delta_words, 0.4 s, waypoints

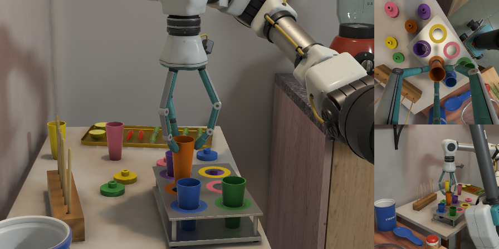R -4 354 1096, 0 100 0, 45 0 -89, 36, tips 0 -23 199, 22 13 199, -21 13 199. Camera 1301, 0 28 96, 100 -1 0

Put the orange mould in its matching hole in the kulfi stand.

R down 10 away 1 tipaway 0 close 15t500515495i479486492m521490493
